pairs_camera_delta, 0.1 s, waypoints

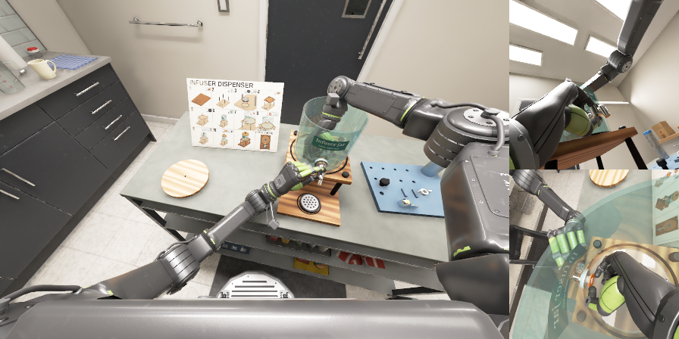R 225 -23 565, 30 95 10, -79 19 58, 10, tips 17 29 106, 18 64 108, 6 44 68, -10 41 60, -22 40 54. L 198 13 531, 96 -22 16, 1 61 79, 4, tips 16 -35 123, 15 -65 126, 7 -45 63, -10 -43 56, -22 -41 51. Base. Head 0 52. Camera 599, 0 -62 -78

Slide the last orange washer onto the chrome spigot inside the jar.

R: position x=-1 y=+4 z=-3 rotation rx=-0.1 ry=-0.1 rz=+0.3 grip=-3 thumb thumb_x=+0 thumb_y=+1 thumb_z=-1 index index_x=+1 index_y=-3 index_z=-1 middle middle_x=+0 middle_y=+0 middle_z=-1 ring ring_x=+0 ring_y=+0 ring_z=-1 little little_x=+0 little_y=+0 little_z=+0 | L: position x=+0 y=+0 z=+0 rotation rx=+0.3 ry=+0.0 rz=+0.1 grip=-4 thumb thumb_x=+5 thumb_y=-36 thumb_z=-20 index index_x=+10 index_y=+45 index_z=-27 middle middle_x=+0 middle_y=+0 middle_z=+0 ring ring_x=+0 ring_y=+0 ring_z=+0 little little_x=+1 little_y=+1 little_z=+0 | base forward=+0 left=+1 turn_left=+0.0 | head pan=-0.1 tilt=-0.9
